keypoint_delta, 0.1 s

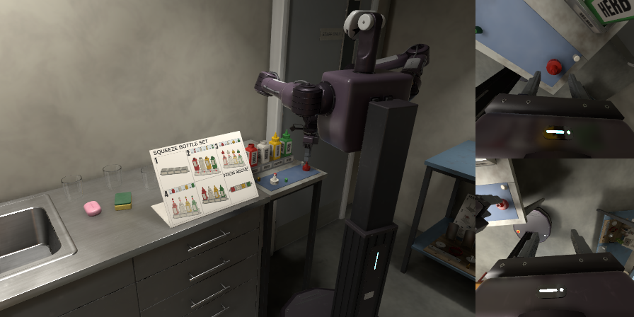R 551 544 1686, 0 100 0, 79 0 61, 64. L 364 674 1610, 0 100 0, 33 0 94, 56. Base. Camera 751, 1 39 92, 100 -1 0

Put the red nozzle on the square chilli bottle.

R500500500 L500504500 B500500500
